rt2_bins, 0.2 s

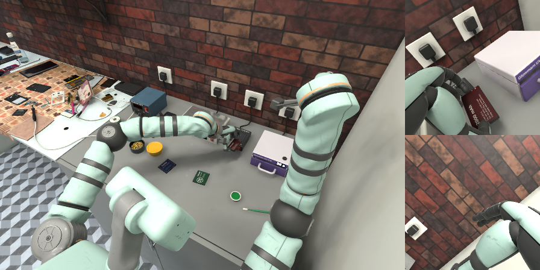R 685 -232 1172, 50 0 -86, 86 0 50, 81, tips 13 -10 103, 18 89 104, 3 90 105. L 769 -15 838, 7 -35 -93, -98 17 -14, 33, tips 14 -9 92, 13 -70 92, 5 -37 53. Camera 156 -223 1488, 63 36 -68, 49 -87 -1

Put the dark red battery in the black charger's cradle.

0 128 128 128 128 128 128 0 128 128 128 128 128 128 128 128 128 158 135 124 125 123 146 199 128 128 128 128 128 128 128 128 128
